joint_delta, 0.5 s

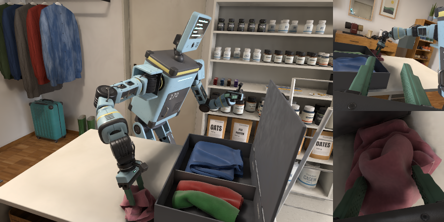R joints 101 89 -100 68 -68 56 -45, 402 -706 859, 29 8 -95, 28 -96 0, 70. L joints 31 27 8 114 -53 83 -57, 388 196 1064, -4 -99 15, -100 4 0, 40. Torso joints 438. Base. Camera 887 -1198 1467, -55 76 -35, 80 60 4

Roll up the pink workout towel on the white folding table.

R499500500500501499500477 B500500500
